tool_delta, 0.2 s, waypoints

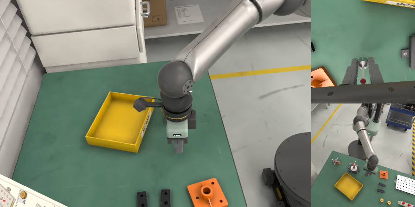R 6 651 499, 0 100 0, 5 0 100, 20. Camera 696, -6 70 71, 100 8 0

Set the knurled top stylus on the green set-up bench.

R500499524500500501480
